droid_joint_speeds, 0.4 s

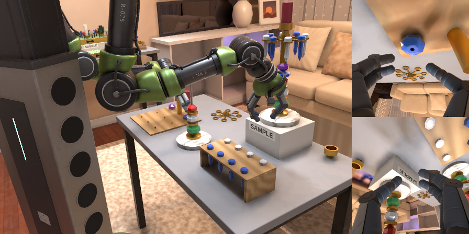R joints 49 -21 126 5 -62 -158, 339 -439 179, 31 14 -94, -42 91 0, 31, tips 0 -24 146, 12 24 147, -12 24 147. L joints -28 11 72 -33 -50 -92, 584 -26 53, 23 -36 -90, 80 60 -4, 54, tips 0 36 133, 12 -35 135, -12 -35 135. Torso joints 678. Base. Camera -498 -659 538, 77 51 -39, 52 -85 -7

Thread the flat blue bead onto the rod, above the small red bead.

[0.00, 0.00, 0.00, 0.00, 0.00, 0.00, 0.75, 0.000, 0.000, 0.000, 0.000, 0.000, 0.000, 0.000, 0.000, 0.000, 0.00, 0.02, -0.09, -0.02, 0.06, 0.03, 0.57, 0.000, 0.000, 0.000, 0.000, 0.000, 0.000, 0.000, 0.000, 0.000, 0.000, 0.000, 0.000, 0.000]
